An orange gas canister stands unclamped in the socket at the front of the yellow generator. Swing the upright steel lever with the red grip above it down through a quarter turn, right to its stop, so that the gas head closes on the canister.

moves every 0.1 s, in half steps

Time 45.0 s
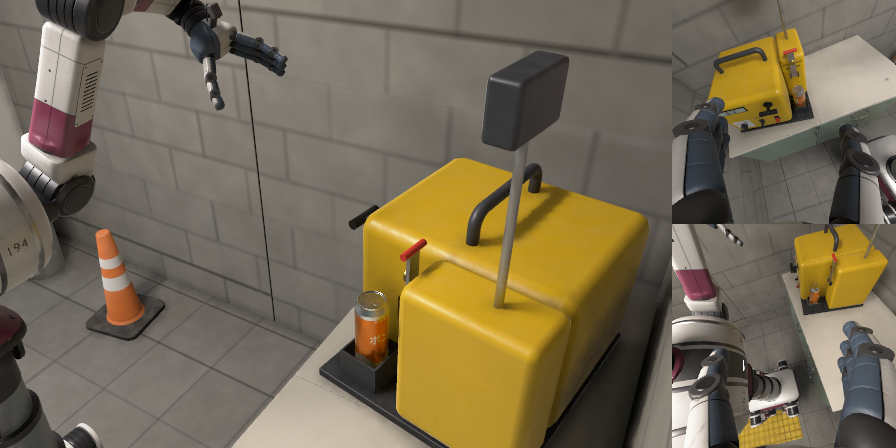C533 R386584389549559564574512433126t500425645i523574647m500574647r477574647e295582315 L456600531563559449425528440126t500576645i523426647m500426647r477426647e404549485

Lt500499500i500501500m500501500r500501500
L507504491502502498500t500491500i500509500m500509500r500509500
L522508477507508497500t500488500i500512500m500512500r500512500
L539514460513514496500t500489500i500511500m500511500r500511500
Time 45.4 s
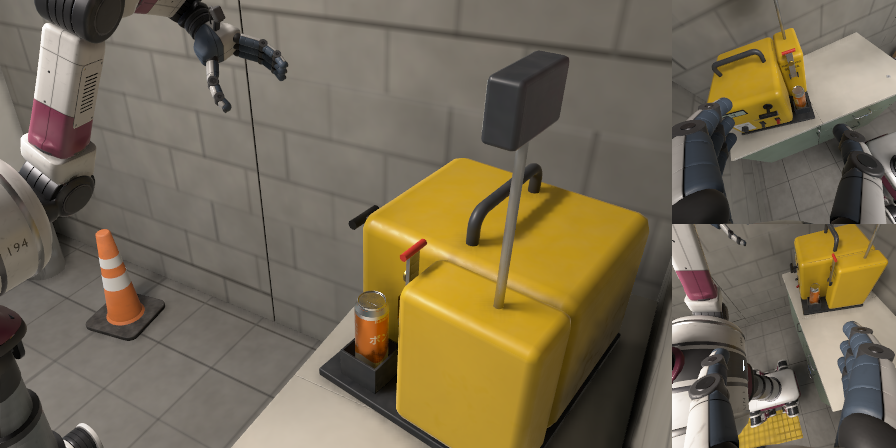C533 R385584390549559564574512433126t500425645i523574647m500574647r477574647e295582315 L459601528562560449423531444113t500566645i523436647m500436647r477436647e405550483

L551520443517520493500t500491500i500511500m500511500r500511500e521514457
L563524433522522491500t500493500i500511500m500511500r500511500e527520445
L568526426524524492500t500494500i500511500m500511500r500511500e527524442
L571528424524526490500t500494500i500511500m500511500r500511500e525526443
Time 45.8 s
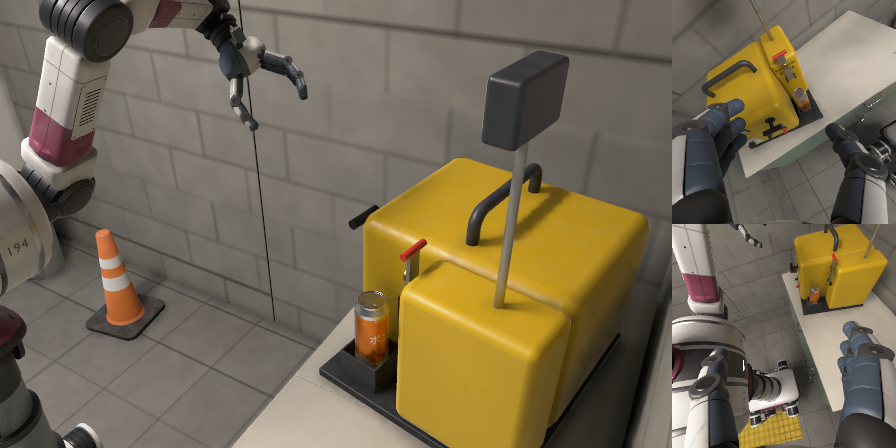C533 R386584389549559564574512433126t500425645i523574647m500574647r477574647e295582315 L472606514557564448418543463092t500559646i523449647m500449647r477449647e410553473

L571530422524526490500t500493499i500511500m500511500r500511500e525528445
L573530422524526490500t500492499i500511500m500511500r500511500e524530447
L573532422524526490500t500491500i500511500m500511500r500511500e524532449
L571532424524526490500t500491500i500512500m500512500r500512500e524534453
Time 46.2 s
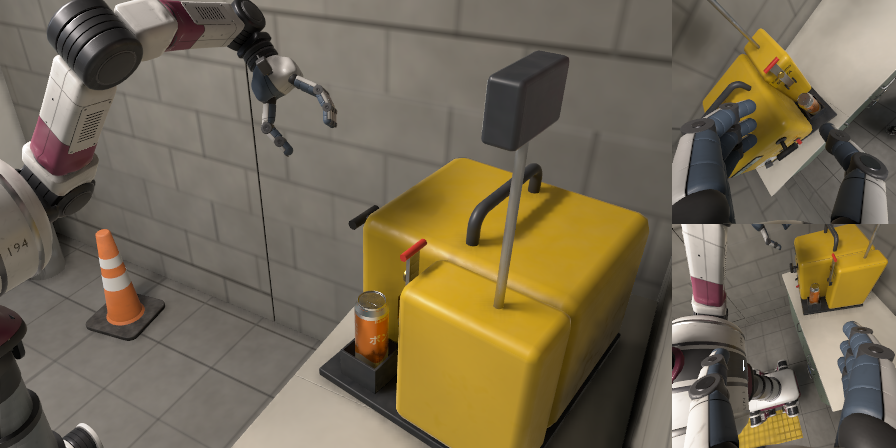C533 R386584389549559564574512433126t500425645i523574647m500574647r477574647e295582315 L488613498551569450416553488071t500550645i523462647m500462647r477462647e415560462

L571532424524526490500t500490500i500512500m500512500r500512500e521536455
L571534424524526490500t500490500i500505500m500505500r500505500e523538457
L571536424524526490500t500490500i500505500m500505500r500505500e523540459
L570540426524526490500t500489500e524542463
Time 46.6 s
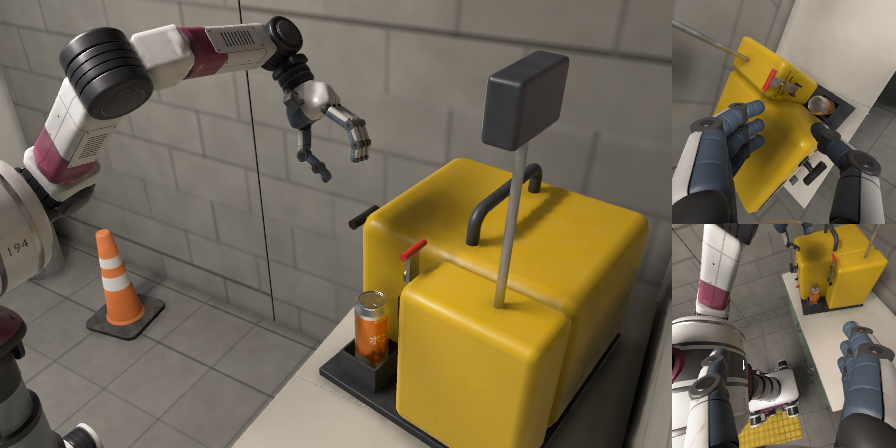C533 R386584389549559564574512433126t500425645i523574647m500574647r477574647e295582315 L502620482547575453420559514052t500540645i523470647m500470647r477470647e420568453

L570542426524526488500t500489500e526544466
L570544428524526488500t500492499i500506499m500506499r500506499e525546468
L568548430524526490500t500496500i500501500m500501500r500501500e527548472
L563550437524524490500t500492498i500503499m500503499r500503499e526548476
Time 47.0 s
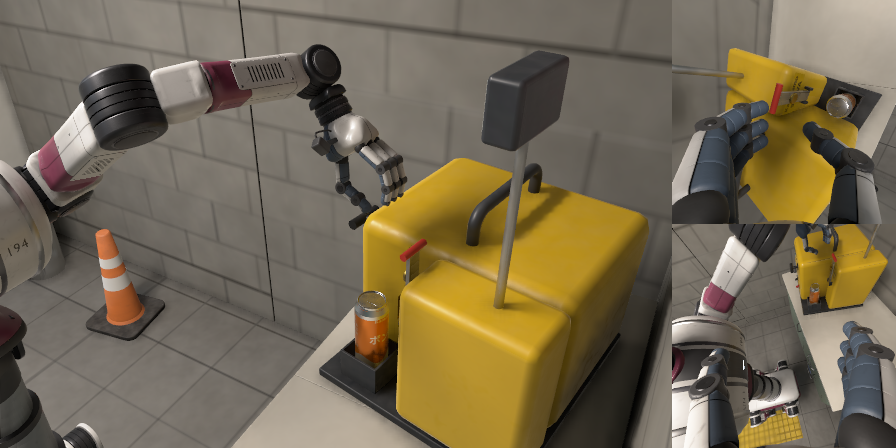C533 R386584389549559564574512433126t500425645i523574647m500574647r477574647e295582315 L516630467543580458430559539039t500531645i523474647m500474647r477474647e426578446

L555550448522522489500t500498500i500498500m500498500r500498500e523544481
L540544462515518492500e518536487
L526534474511512494500
L514522486507508495500
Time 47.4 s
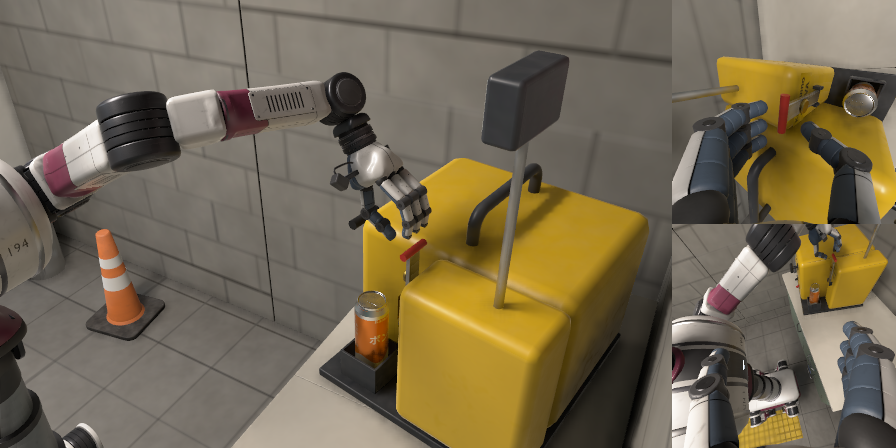C533 R386584390549559564574512433126t500425645i523574647m500574647r477574647e295582315 L524639459543582462438557554039t500529645i523473646m500473646r477473646e430585443

hold
L502500500
hold
hold
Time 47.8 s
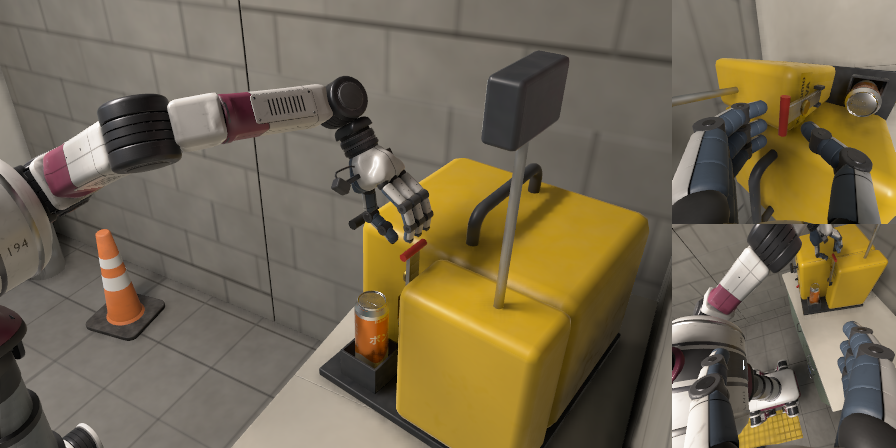C533 R386584389549559564574512433126t500425645i523574647m500574647r477574647e295582315 L525640459543582462439557555039t500529645i523472646m500472646r477472646e430586443

L507510495t500495500i500505500m500505500r500505500
L512522488
L514526488t500495500i500505500m500505500r500505500
L512522490t500495500i500505500m500505500r500505500
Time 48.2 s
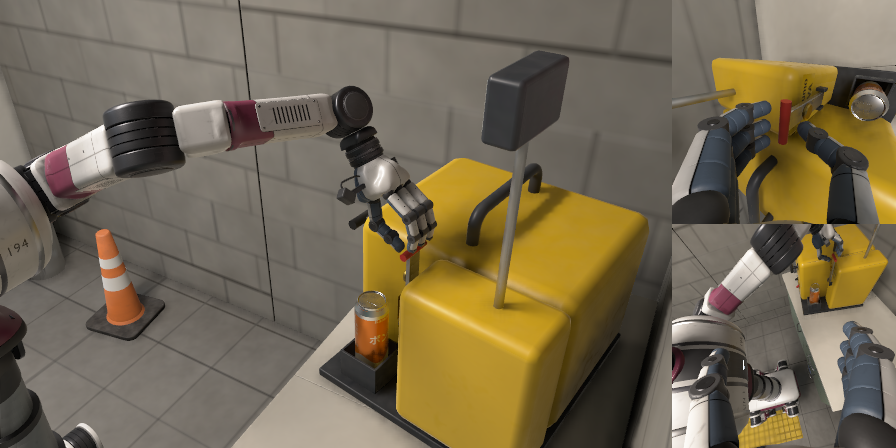C533 R386584389549559564574512433126t500425645i523574647m500574647r477574647e295582315 L527643457543582462439557555031t500525645i523477646m500477646r477477646e432588443

L509516491t500495500i500505500m500505500r500505500
L507514493t500495500i500505500m500505500r500505500
L505512495t500495500i500505500m500505500r500505500
L505508497t500495500i500505500m500505500r500505500
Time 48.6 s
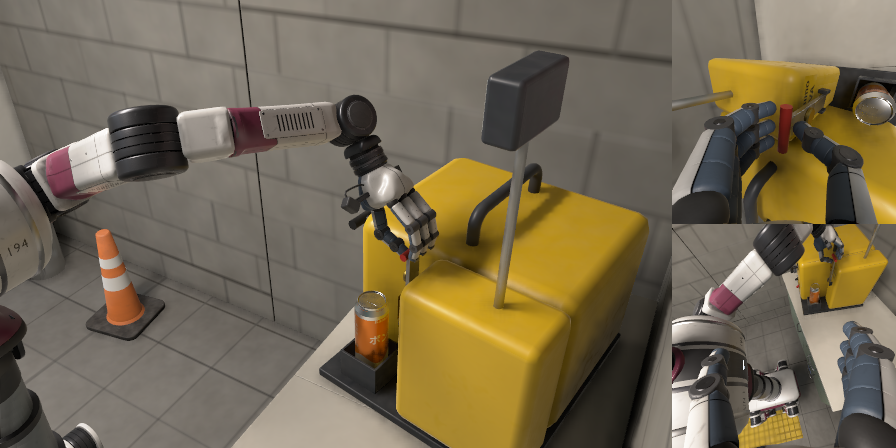C533 R386584389549559564574512433126t500425645i523574647m500574647r477574647e295582315 L528646456543582462439557555018t500519645i523483647m500483647r477483647e433590443

L502504498t500495500i500505500m500505500r500505500
L500502500t500499500i500505500m500505500r500505500
L493502505498500498500t500501500i500505500m500505500r500505500
L486504514496500497500i500505500m500505500r500505500e495498495
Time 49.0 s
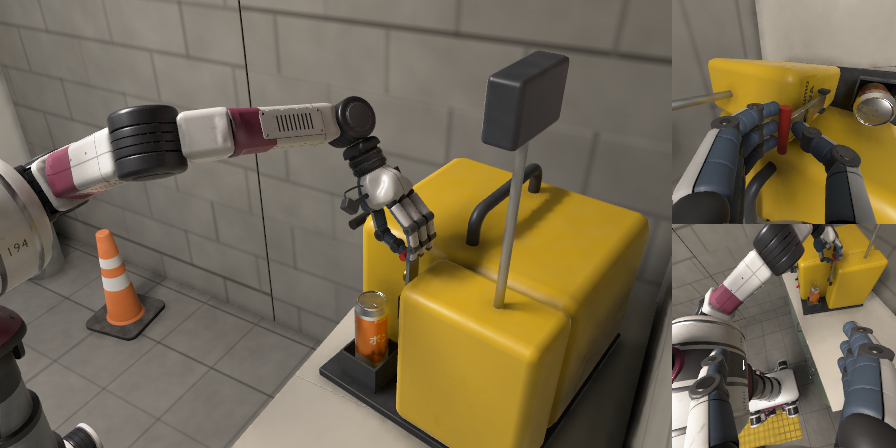C533 R386584389549559564574512434126t500425645i523574647m500574647r477574647e295582315 L528647456544581461440559554013t500518645i523487647m500487647r477487647e432590442

L472508526495500495500t500493498i500503499m500503499r500503499
L458512538493500491500t500481492i500509496m500509496r500509496
L443524552490500488500t500471485i500516492m500516492r500516492e486480500
L436534561488500486500t500473484i500517492m500517492r500517492e493482507
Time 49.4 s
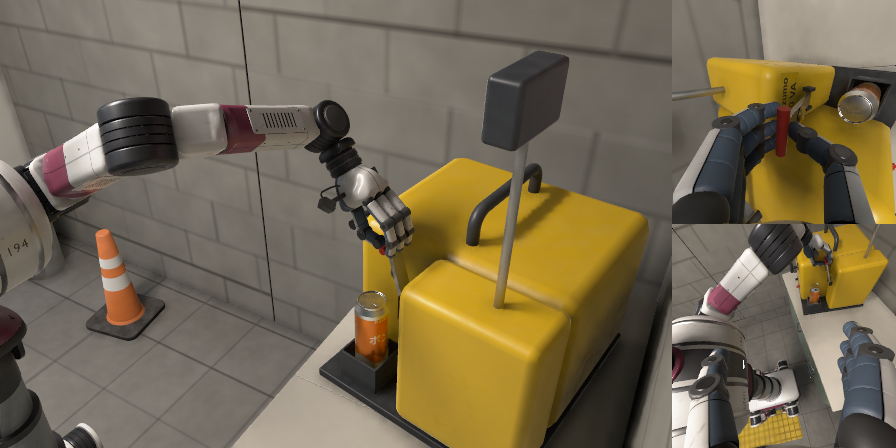C533 R386584389549559564574512434126t500425645i523574647m500574647r477574647e295582315 L519650464549575456444566550004t500511642i523489646m500489646r477489646e430587442

L436550561484500483500t500474485i500517492m500517492r500517492e505490517
L438558557484500483500t500477487e520498527
L443572552484500483500m500516493e535512536
L452582545484500483500i500513494r500513494e546528542
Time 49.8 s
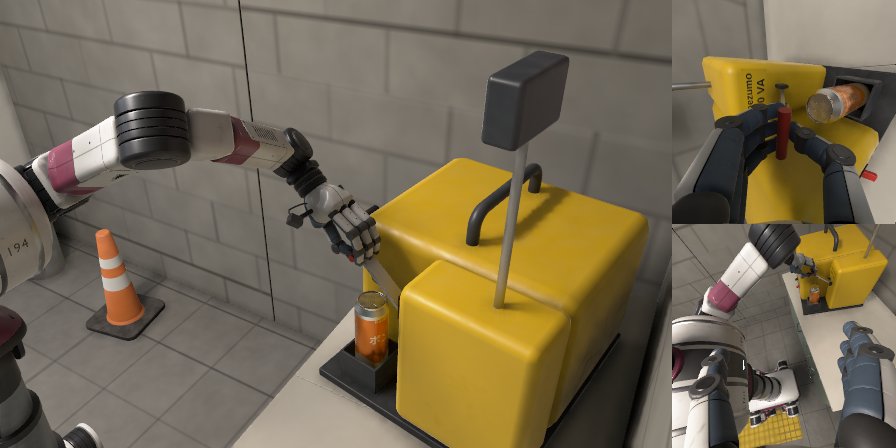C533 R386584389549559564574512434126t500425645i523574647m500574647r477574647e295582315 L508662474557565449452576543002t500509642i523492645m500489645r477493645e434587446

L462586535486500484500e551540547
L474582526488500486500e550548542
L483568518491500491500t500476486i500509496m500518493r500509496e540546531
L490556511493500495500
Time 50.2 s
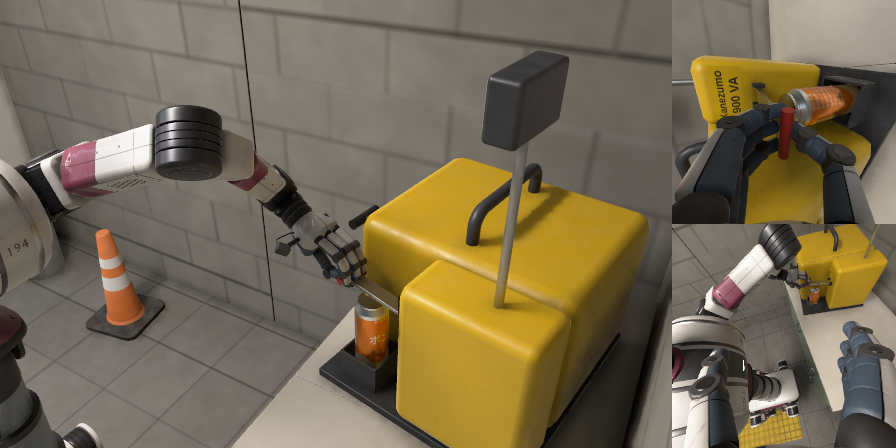C533 R386584389549559564574512433126t500425645i523574647m500574647r477574647e295582315 L503678478564552444461585535006t500512644i523494644m500487645r477494644e443596455

L493540507496500497500t500474483i500508496m500520492
L495530505
L497524504502500502500
L497522504t500473483i500507497r500507497
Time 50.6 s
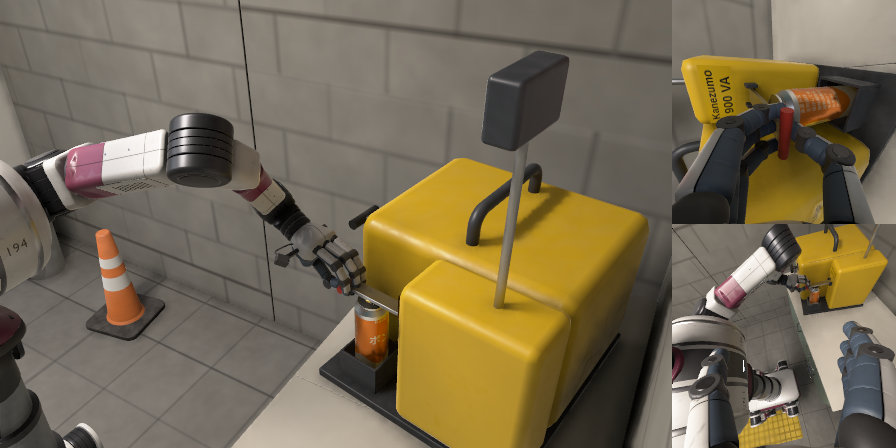C533 R385584389549559564574512434126t500425645i523574647m500574647r477574647e295582315 L503683479566547442465588532009t500510643i523494645m500483646r477494645e447600458

Lm500521493
hold
Lt500478486i500509496r500509496
Lm500527491
hold
L497506504t500489494i500505498m500514497r500505498
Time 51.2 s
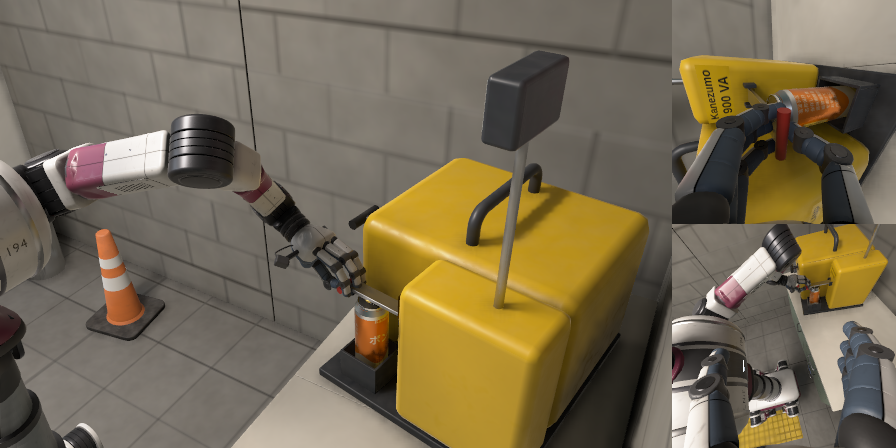C533 R385584389549559564574512434126t500425645i523574647m500574647r477574647e295582315 L503684479566547442465588532009t500508643i523493645m500480646r477493645e447601458

L495496505t500499500i500500501m500501500r500501500
L490486511t500501500i500498500m500499500r500498500
L481480517505500507500t500502499i500497499m500497500r500497499
L467472529507500507500t500503499i500497499m500496500r500497499
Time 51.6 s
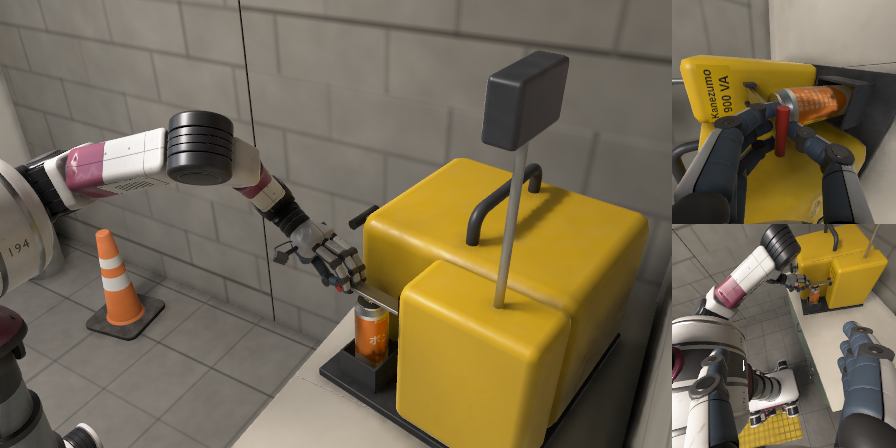C533 R386585389548559564574512434126t500425645i523574647m500574647r477574647e295582315 L502683479565550442463587533014t500510644i523489647m500479647r477489647e446599458

L451462543510500512500t500508499i500493498m500492500r500493498
L446454548512502514500t500518500i500483499m500485500r500483499e483468493
L448454549513502518500t500526501i500477501m500479500r500477501e481470489
L453460543513500518500t500530501i500474501m500474500r500473501
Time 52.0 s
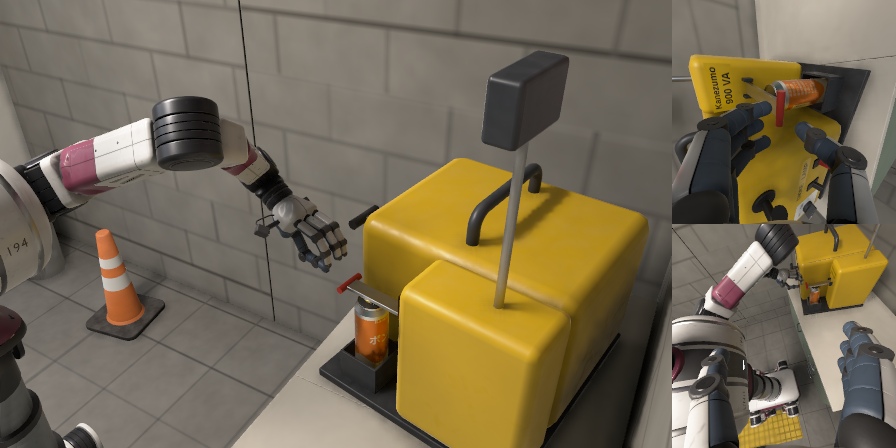C533 R385584390549559564574512434126t500425645i523574647m500574647r477574647e295582315 L492675488561559446456581539035t500522644i523478646m500469647r477478645e443592457

L462468535512500514500t500530501i500471501m500473500r500471501
L476478523509502509500t500530500i500473500m500477500r500471500
L491490509t500521500i500478499m500482499
L500498500502500502500t500514499m500492499r500488499
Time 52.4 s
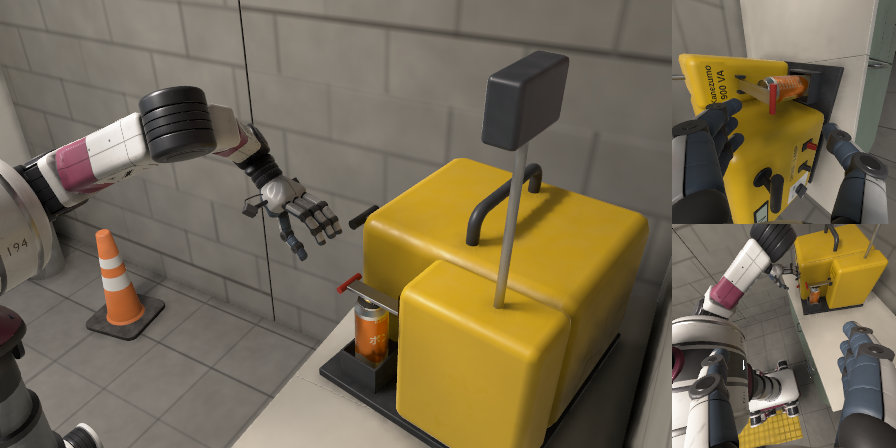C533 R385584390549559564574512434126t500425645i523574647m500574647r477574647e295582315 L485669495555568451450574545100t500555646i523445647m500438647r477444647e440589456

Lm500499499
L500500500i500498500m500503500r500498500
hold
Lt500502500
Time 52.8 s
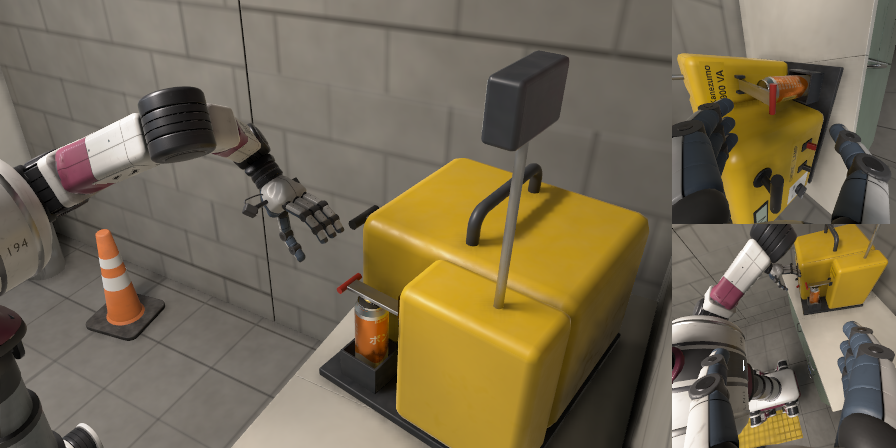C533 R385584389549559564574512434126t500425645i523574647m500574647r477574647e295582315 L485669495555568451449573545111t500564645i523436646m500435647r477436647e440589456

hold
hold
hold
hold
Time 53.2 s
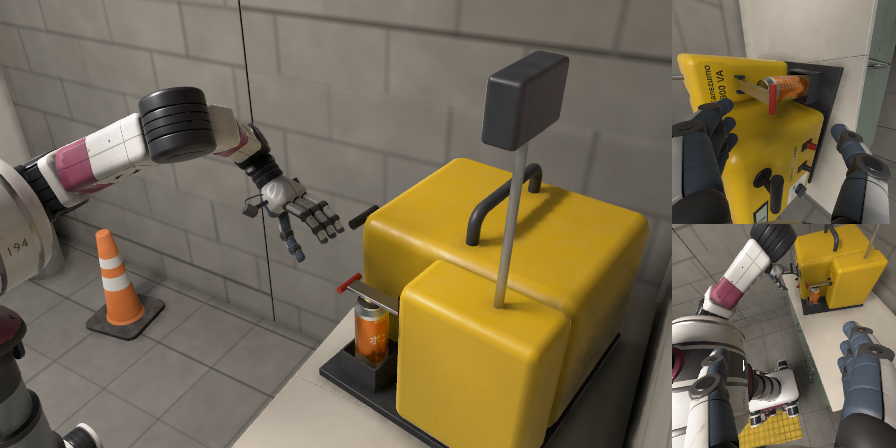C533 R386584389549559564574512434126t500425645i523574647m500574647r477574647e295582315 L485669495555568451449573545112t500566645i523436647m500436647r477436647e440589456

hold
hold
hold
hold
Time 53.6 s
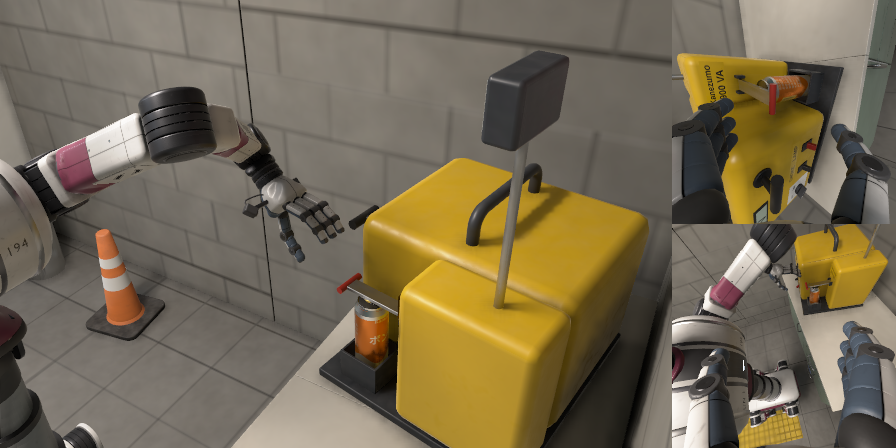C533 R386584389549559564574512434126t500425645i523574647m500574647r477574647e295582315 L485669495555568451449573545113t500566645i523436647m500436647r477436647e440589456

done
